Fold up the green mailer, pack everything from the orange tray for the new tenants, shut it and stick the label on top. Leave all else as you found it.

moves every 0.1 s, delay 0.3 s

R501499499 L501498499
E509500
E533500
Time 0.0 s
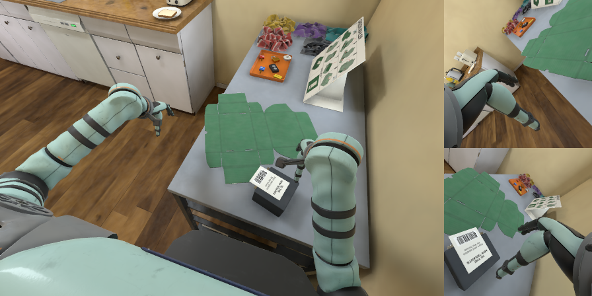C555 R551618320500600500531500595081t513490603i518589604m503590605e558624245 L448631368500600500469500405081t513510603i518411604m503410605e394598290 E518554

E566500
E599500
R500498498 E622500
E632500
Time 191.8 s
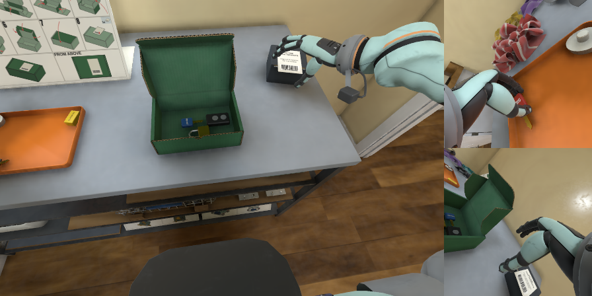C560 R539576346468589533439454564070t512498605i518581606m503580606e626553273 L350619305500600500592500539030t513484605i518444605m503440605e373532253 E492550

L511472501500503500500i500504499m500514496
L529475503500506500500m501516495
L544481506500509500500
L552487509500511500500
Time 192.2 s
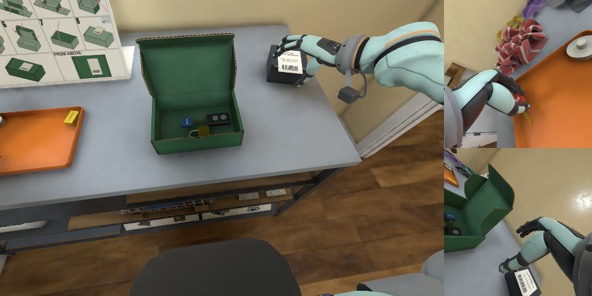C560 R539576346468589533438454564070t512498605i518581606m503580606e626553272 L351614305500600500592500538021t514478604i517451603m503438606e373530251 E492550

L557491511500512500500t499484495i499501500e517482525
L559493510499512499500e535461539
L557491509499511499500e551450544
L555488509499511500500e554456538
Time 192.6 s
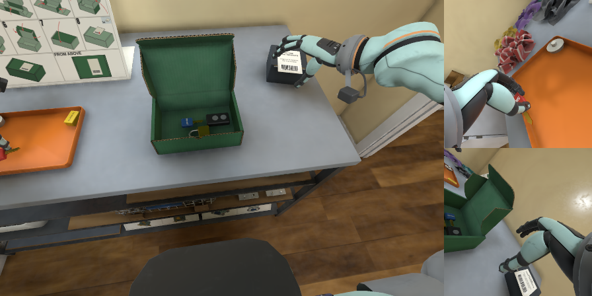C560 R539576346468589533439454564070t512498605i518581606m503580606e626553273 L371607309500600501597500524021t514478604i518452603m504438606e374526251 E492550

L555488510499512500500e550470531
L555490510499512499500e547479526
L555491509500512499500e549481522
L556491508500511499500e554483519
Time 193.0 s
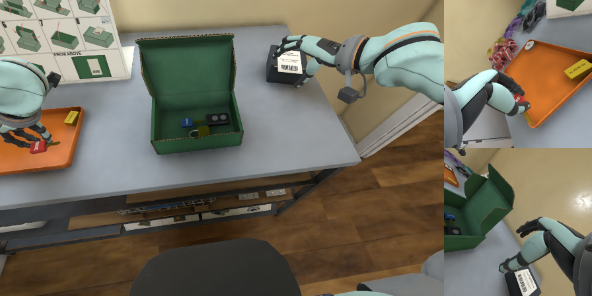C560 R539576346468589533439454564070t512498605i518581606m503580606e626553272 L396603313500600500600500506021t514478604i517452603m504438606e392508267 E492550

L556491508500511500500e552487515
L556492508501512500500
L555492508500513499500t498485495i501500500m500516494
L554493508500514499500
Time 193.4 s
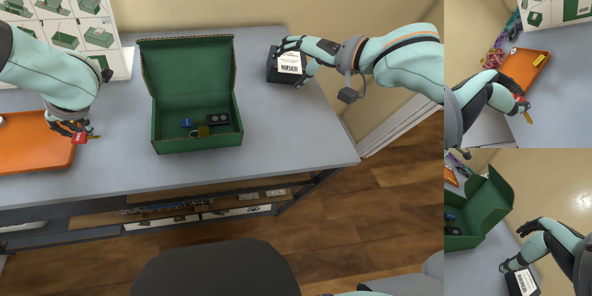C560 R539576346468589533439454564070t512498605i518581606m503580606e626553273 L421600318500600500599500488021t514478604i517452603m504438606e415498278 E492550

L555495508500516499500
L555497508500519499500
L552498510500522499500
L548499515500526499500
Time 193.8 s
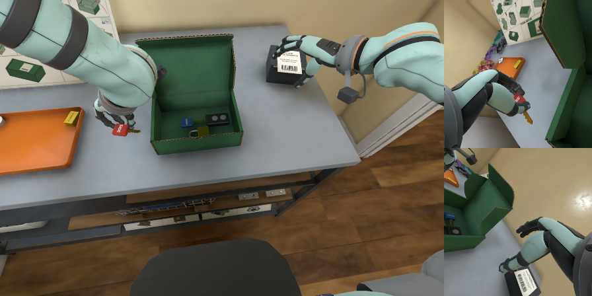C560 R538576346468589533439454564070t512498605i518581606m503580606e625553273 L446598322499600500595501468021t514478604i518452603m502438606e433496281 E492550

L534499514501521499500
L514498507501510499500
hold
hold
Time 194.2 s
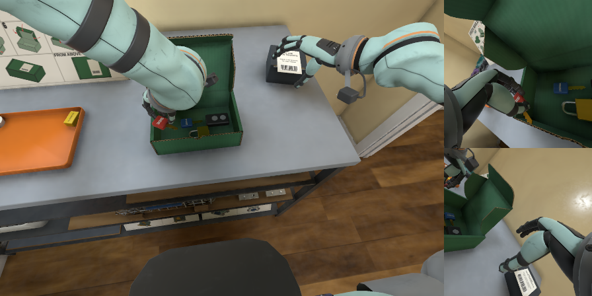C560 R538576346468589533439454564070t512498605i518581606m503580606e625553273 L468598328499600499578500438020t514478604i518452603m502438606e444499284 E492550

hold
Lt497485496m502516494
hold
L498499499
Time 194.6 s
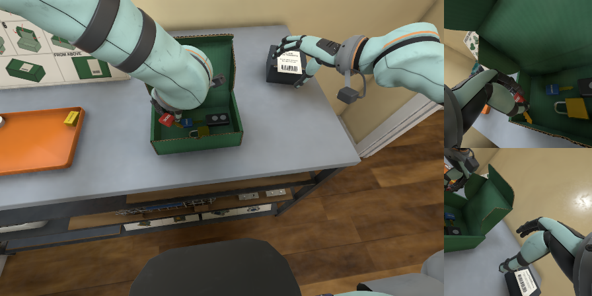C560 R538576346468589533439454564070t512498605i518581606m503580606e625553273 L470597329500600500575500434020t514478604i518452603m502438606e445500285 E492550

L497499499i499499501
L498499499
hold
hold
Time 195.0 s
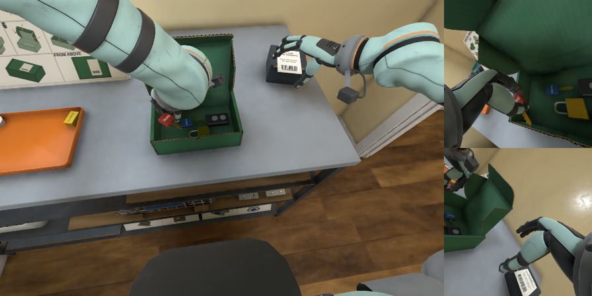C560 R538576346468589533439454564070t512498605i518581606m503580606e625553273 L470597329500600500575500434021t513479604i518452603m504438606e444500285 E492550

L499517501
L498536504
L498541504
L498537502e505532516
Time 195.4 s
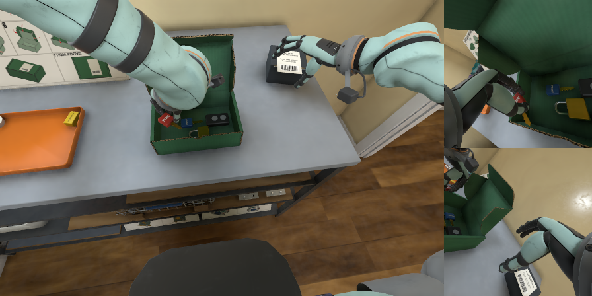C560 R538576346468589533439454564070t512498605i518581606m503580606e625553273 L470598329500600500575500434022t512479604i517451604m504438606e444500285 E492550

L498528500
L499519499
L500509499
hold
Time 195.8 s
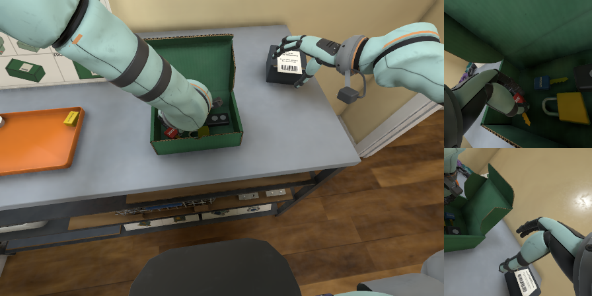C560 R538576346468589533439454564070t512498605i518581606m503580606e625553272 L469615331499600500575500434022t512479604i517451604m504438606e447512292 E492550

Lt500483495m500513495
L499500499
Lt500488497m500510497
Lt500496499m501504499
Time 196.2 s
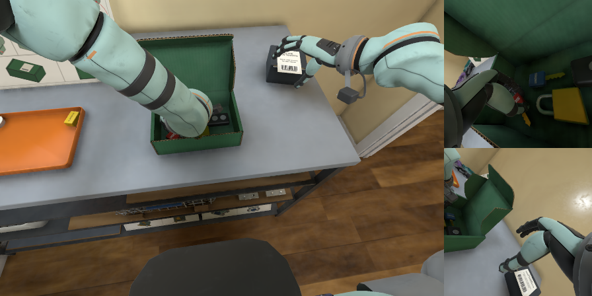C560 R538576346468589533439454564070t512498605i518581606m503580606e625553273 L469620331500600500575501434022t512479604i517451604m504438606e448516294 E492550

Lt500501500m501500500
Lt500502500i500498500m501499500
Lt500502500i500497500m500498500
Lt500503500i500496500m500497500
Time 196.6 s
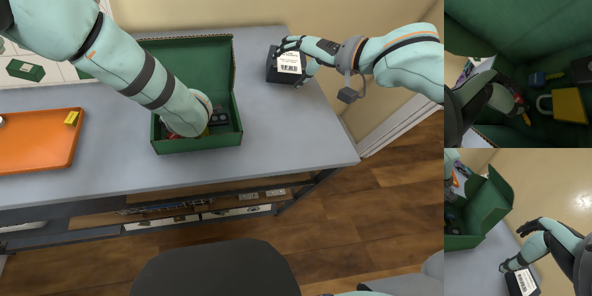C560 R538576346468589533439454564070t512498605i518581606m503580606e625553273 L469620331500600500575500434022t512479604i517451604m503438605e448516294 E492550

L499499499500501500500t500505500i500495500m500495500
Li500495500m500495501
Lt499505500i500497500
Lt499504500i500499500m500497501
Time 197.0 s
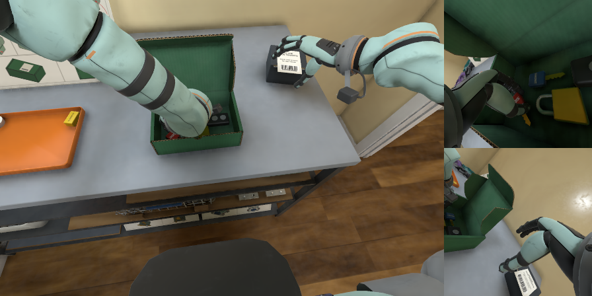C560 R538576346468589533439454564070t512498605i518581606m503580606e625553273 L469620331500600500575500434026t512481604i517448604m503436605e448516294 E492550

L499497498t500502500m500496501
L499483498t500499500
L499466498i500498500m501500500
L499454495i500494501m500504500
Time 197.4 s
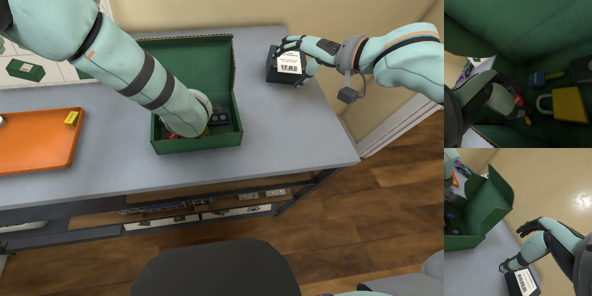C560 R538576346468589533439454564070t512498605i518581606m503580606e625553273 L469620331500600500575500433035t512486604i517445604m503433605e448516294 E492550

L496451491500501500500t501499500i500494501m500506499
L478465486500505500500i500495501m500506500
L459482482499509500500
L446493484499510500500m500502500e440494486
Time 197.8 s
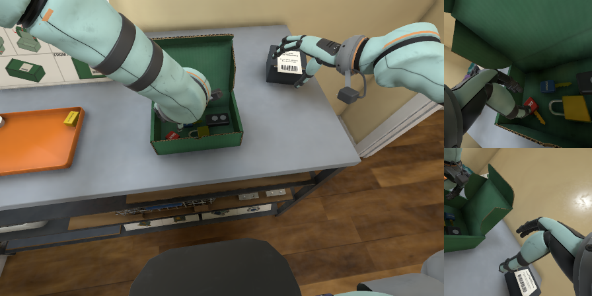C560 R538576346468589533439454564070t512498605i518581606m503580606e625553272 L469605329500600501574500433035t512485604i517441605m504433606e445507289 E492550

L440498489500509500500e422513486
L439500495500507500500e411529480
L439500501500506500500e415539471
L438501505500505501500e428539464
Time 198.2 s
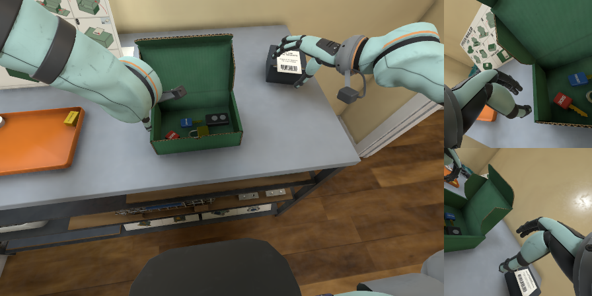C560 R538576346468589533439454564070t512498605i518581606m503580606e625553273 L450597323500600500565500424034t513485604i517438605m504437606e426497281 E492550

L438501507500504501500
L438501508500504500500
L439501508501504500500
L440500508501504501500
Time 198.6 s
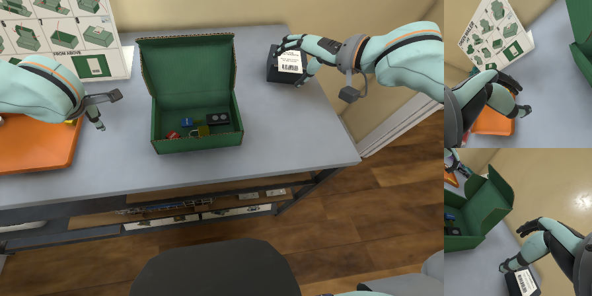C560 R539576346468589533439454564070t512498605i518581606m503580606e626553272 L424598324500600500558500418034t513485604i517438605m504438605e390512268 E492550

L440500509500504501500
L439501509500505500500
L440501508501505500500
L440500508501504501500
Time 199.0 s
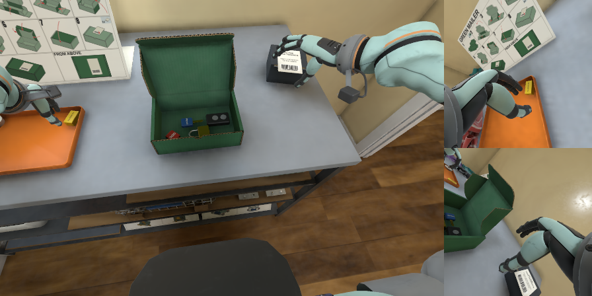C560 R539576346468589533439454564070t512498605i518581606m503580606e626553273 L396599328500600500552500415034t513485604i517438605m504438605e376519252 E492550

L440500508501504501500
L440500508501504500500
L441500509500504500500
L441500510500505501500
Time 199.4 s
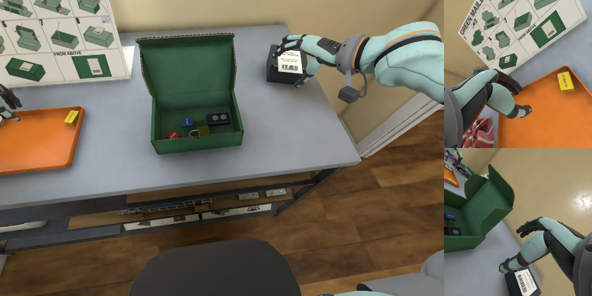C560 R539576346468589533439454564070t512498605i518581606m503580606e626553273 L369600332500600500546500411034t513485604i517438605m504438605e372523245 E492550

L445500509501504501500
L467500505
L491499501501501500500
hold
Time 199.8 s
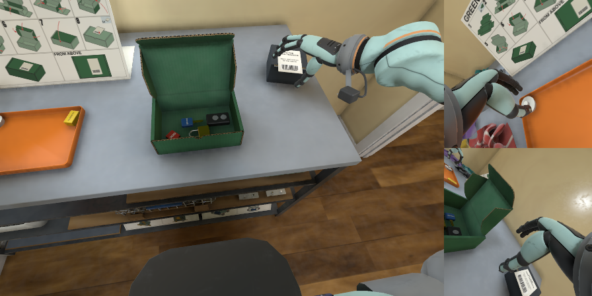C560 R539576346468589533439454564070t512498605i518581606m503580606e626553273 L342601336500600499540499408034t513485604i517438605m504438605e372529248 E492550

hold
hold
hold
hold
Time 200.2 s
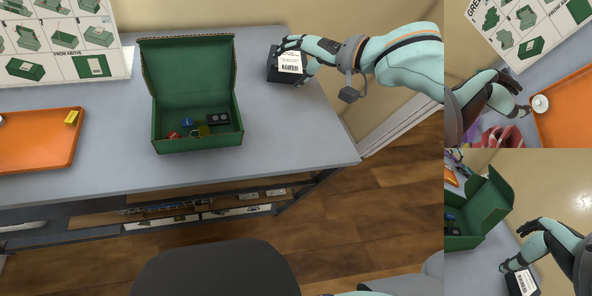C560 R539576346468589533439454564070t512498605i518581606m503580606e626553273 L336601337500600500539500408034t513485604i517438605m504438605e372533251 E492550

hold
L502498500
L503498500
hold
hold
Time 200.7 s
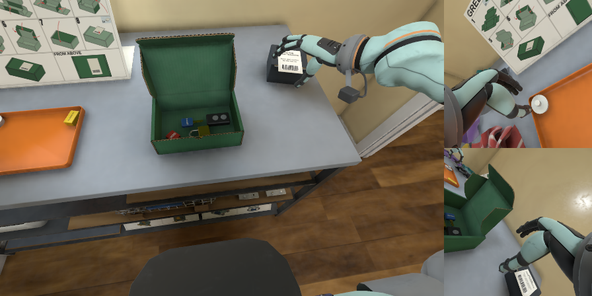C560 R539576346468589533439454564070t512498605i518581606m503580606e626553272 L337601337500600500539500408034t513485604i517438605m504438605e372533251 E492550

hold
L502512499t500496501i500504500m500504500
L504525499
L503525499t500496500
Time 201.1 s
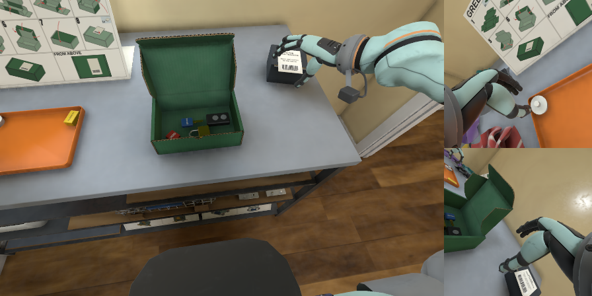C560 R539576346468589533439454564070t512498605i518581606m503580606e626553273 L337601337500600500539500408034t513485604i517438605m504438605e372533251 E492550

L501520499t500497499i500503499
L500517499t500498500i500501500
L501516499
L502509499
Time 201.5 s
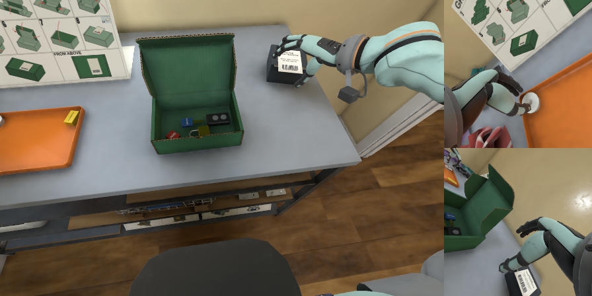C560 R539576346468589533439454564070t512498605i518581606m503580606e626553272 L338611337500600500539500408027t513481605i517442605m504441605e372537253 E492550

Li500499500
hold
hold
L500500499t500495500i500504500m500505500
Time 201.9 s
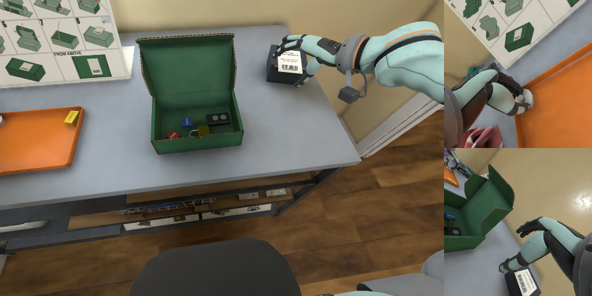C560 R539576346468589533439454564070t512498605i518581606m503580606e626553273 L338616338500600500539500408024t513479605i517443605m504442605e372540255 E492550

hold
Lt500494500m500505500
Lt500493499i500504500m500505500
Lt500493499i500504500m500505500
Lt500492499i500504500m500500499
Li500505500m500500499
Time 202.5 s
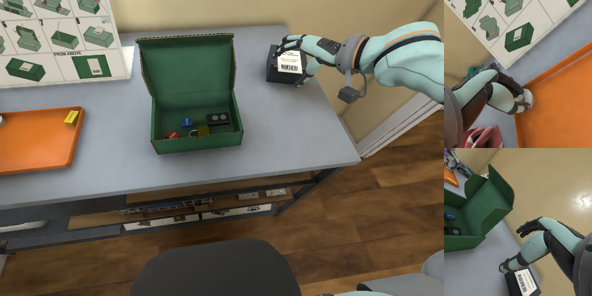C560 R539576346468589533439454564070t512498605i518581606m503580606e626553273 L338616338500600500539500408019t513478605i517446605m504446605e372540255 E492550

Lt500494500i500505500
Lt500494500i501500500
L500501499t500493499i500499499
Lt500491499
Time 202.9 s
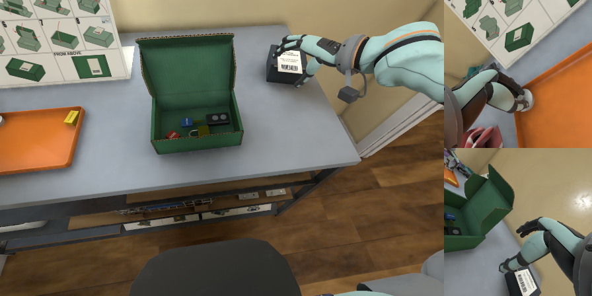C560 R539576346468589533439454564070t512498605i518581606m503580606e626553273 L338616338500600500539500408013t512474605i517450605m504446605e372540255 E492550

Lt501492498i500504499
Lt501485495i499509498m500504499
Lt502479492i499514496m500506498
L500493499t502480491i499513495m500507497
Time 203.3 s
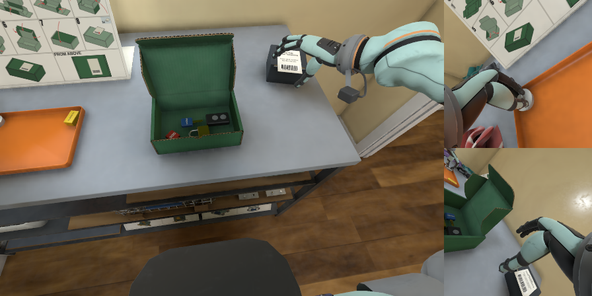C560 R539576346468589533439454564070t512498605i518581606m503580606e626553273 L338616338500600500539500408012t512472606i518449605m503446605e372541255 E492550

L501479499e501486498
L513471497500499501500t502486494i500506498
L533474494500497500500t501491497
L549482491500496500500t500492497e500476486
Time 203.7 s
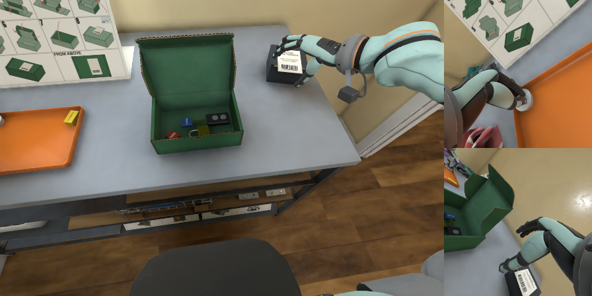C560 R539576346468589533439454564070t512498605i518581606m503580606e626553273 L338615337500600500539500408002t512465604i517456604m503446605e372540254 E492550

L557488491500496500500t501490496i499504498m501509497
L560492491500496500500t502485493i499505497
L561493491500496499500t503484493i499506497m501508497
L560493491499496499500
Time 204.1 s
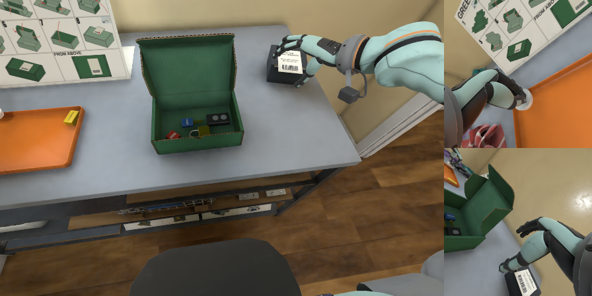C560 R539576346468589533439454564070t512498605i518581606m503580606e626553273 L351606336500600500542500409000t512464604i518459603m503445605e372528249 E492550

L561493492499496500500t503484493
L561493491500496500500
L561493491500495499500e512491522
L560494491499495499500e517489529
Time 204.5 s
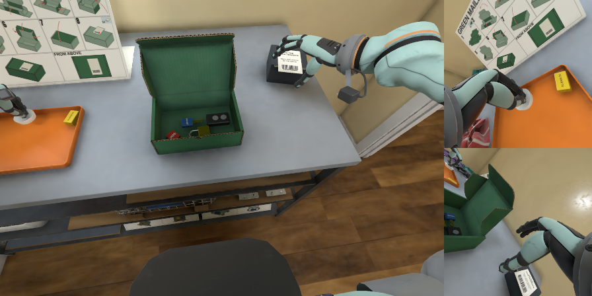C560 R539576346468589533439454564070t512498605i518581606m503580606e626553273 L377603332500600501548501412000t512464604i517459603m503445606e373524247 E492550

L560493491499496500500e521488532
L560493491499496500500e525490535
L560493491500496500500e531488537
L559493492500496500500e538486538
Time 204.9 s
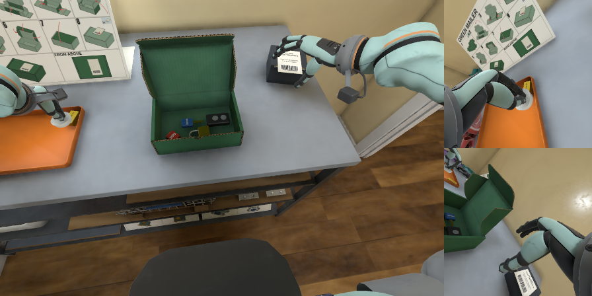C560 R539576346468589533439454564070t512498605i518581606m503580606e626553273 L403601329500600501554501416000t512464603i517459603m503445606e377520255 E492550

L559494492499495499500e544485537
L559495496499494499500
L559496501500493500500
L559498505500493500500e563492529
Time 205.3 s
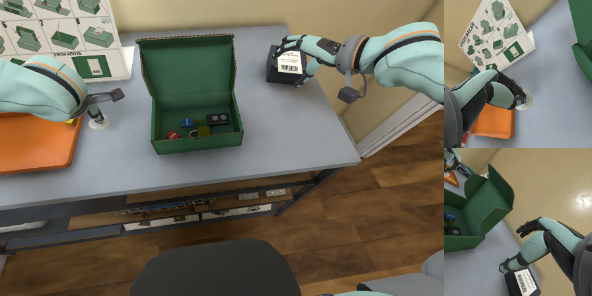C560 R539576346468589533439454564070t512498605i518581606m503580606e626553273 L430598325499600501559501419000t512464603i517459603m503445606e391514271 E492550

L558498507500493499500e564495522
L556498506500494499500
L552498506500496499500
L549498506500497500500
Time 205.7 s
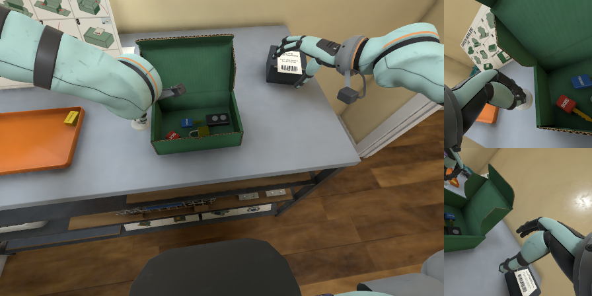C560 R539576346468589533439454564070t512498605i518581606m503580606e626553273 L456597326499600500567501426000t512464603i517459603m503445606e417509286 E492550

L549498506501498500500
L550499506501498499500
L550499506
L537498504500499499500
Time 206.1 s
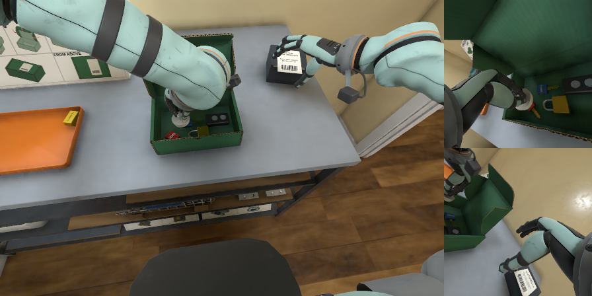C560 R538576346468589533439454564070t512498605i518581606m503580606e625553272 L480597329499600499573500432000t512464603i517459603m503445606e441510291 E492550

L516498502
hold
hold
hold
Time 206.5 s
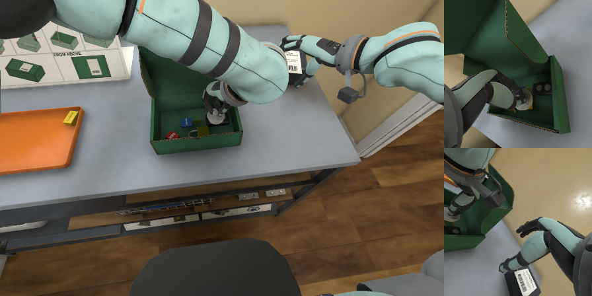C560 R538576346468589533439454564070t512498605i518581606m503580606e625553273 L501597332499600499575500434000t512464603i517459603m503445606e459515291 E492550

L500499499501500500500
L500501498
L501515497
L502530497
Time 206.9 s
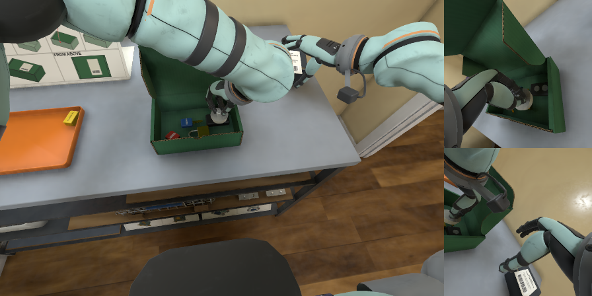C560 R538576346468589533439454564070t512498605i518581606m503580606e625553273 L502597332500600500575500434000t512464603i517459603m503445606e460515291 E492550

L501535497e507529508
L500532498
L500524498
L500515498
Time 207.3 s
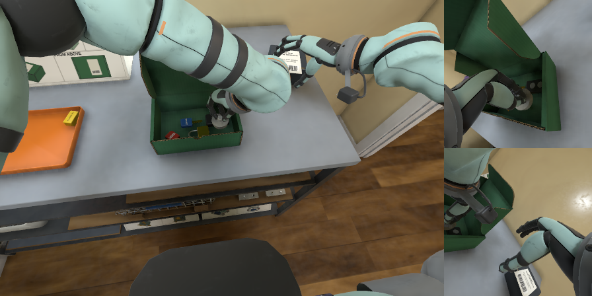C560 R538576346468589533439454564070t512498605i518581606m503580606e625553273 L502605332500600500575500434000t512464603i517459603m503445606e462520292 E492550

L499507498
hold
hold
hold
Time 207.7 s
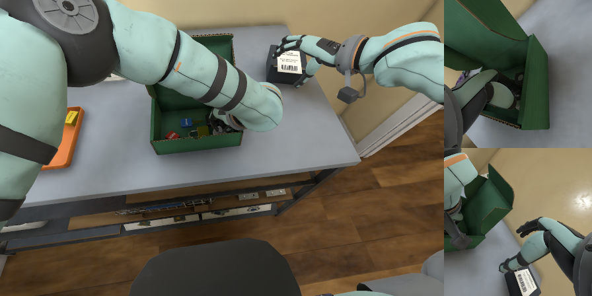C560 R538576346468589533439454564070t512498605i518581606m503580606e625553272 L503616331500600500575500434000t512464604i517459603m503445605e464529294 E492550

Lt501492497i500503499m500504499
Lt500499500i500499500m500500501
Lt500501500m500499500
Lt500502500i500498500m500498500
Lt500502500i500497500m500497500
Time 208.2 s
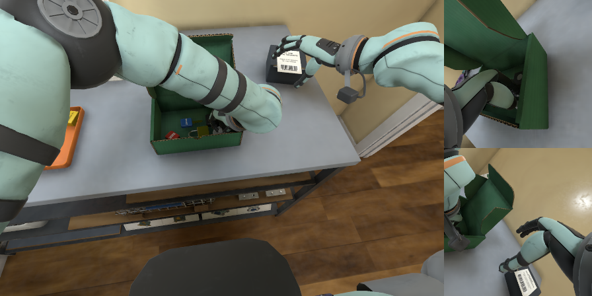C560 R538576346468589533439454564070t512498605i518581606m503580606e625553273 L503617332500600501575501434000t512465604i517459603m503445605e464529294 E492550

Lt500503500i500497500m500497500
Lt501513500i500489501m500490500
Lt501517501i500488502m501489501
Lt502518501i500487502m501489501
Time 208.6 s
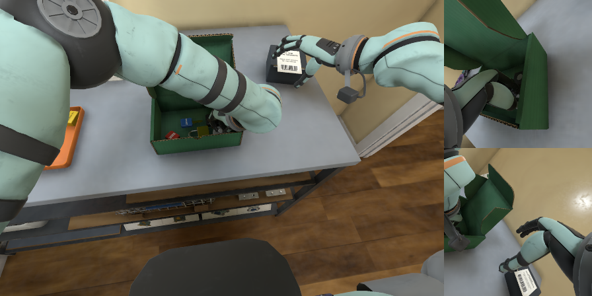C560 R538576346468589533439454564070t512498605i518581606m503580606e625553273 L503617332500600501575500434004t511466604i518456603m503443605e464529294 E492550

Lt501515501i500491502m501492501
L499491499t501506500i500493501
L499476499t500498500i500494501m500495501
L497462499t500495500i500499500m500503500
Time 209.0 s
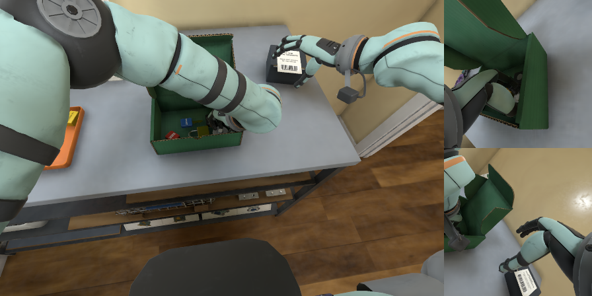C560 R538576346468589533439454564070t512498605i518581606m503580606e625553273 L503617332500600500575500434025t513479604i518446605m503436605e464529294 E492550

L495455497i500502500m500507500
L482461494500499500500m500509500
L461478490500497500500m500507500
L446492488499496500500m500506500
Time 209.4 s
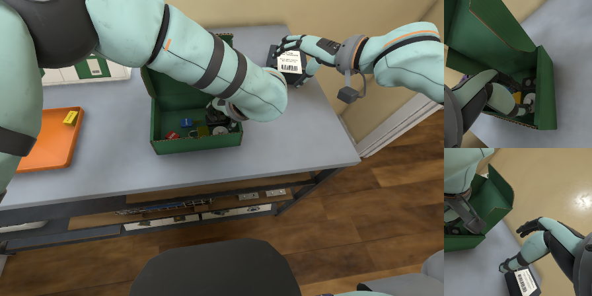C560 R538576346468589533439454564070t512498605i518581606m503580606e625553272 L502605331500600501575500434033t513482604i518440606m504432606e462522293 E492550

L441498487499496501500e455487498
L442499486499496501500e455490496
L442499486499495501500
L442498487500493501500e462488489
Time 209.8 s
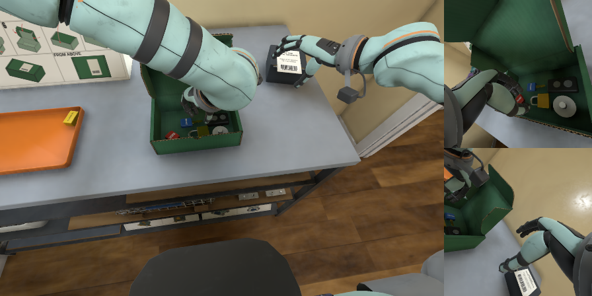C560 R538576346468589533439454564070t512498605i518581606m503580606e625553273 L485597327501600501577500437027t513480604i518442606m504441606e449510291 E492550

Re499506501 L441499489500490500500e469486485
L441500493499488500500e470491486
L441501498499488501500
L441501506500488501500
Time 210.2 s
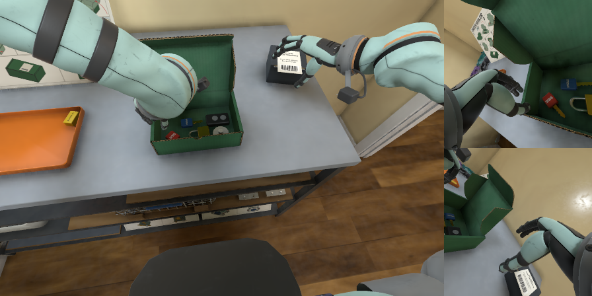C560 R538576346468589533439454564070t512498605i518581606m503580606e626553273 L459597322501600501583500444026t513480604i518442606m504442605e430505287 E492550

L443502514500488501500
L445503519499488501500
L445503522500488501500e472519496
L445503522501488501500e470524496
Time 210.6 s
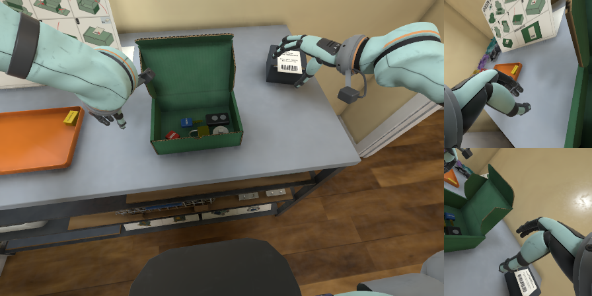C560 R539576346468589533439454564070t512498605i518581606m503580606e626554273 L434598323501600501591500459026t513480604i518442606m504442605e414502280 E492550

L445503522501488501500e476523497
L445503522501489500500e479525498
L445503522500489500500e484527502
L457502516500491501500
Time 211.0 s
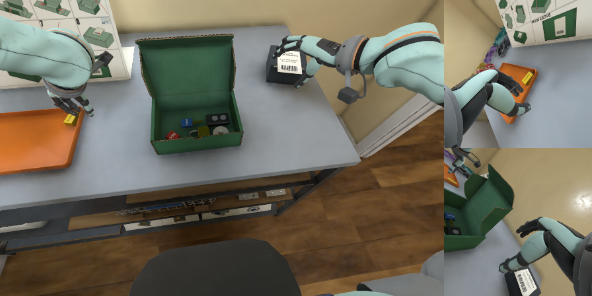C560 R539576346468589533439454564070t512498605i518581606m503580606e626554273 L411600333500600500597500477026t513480604i518442606m504442605e401510277 E492550

L479500507
hold
hold
hold
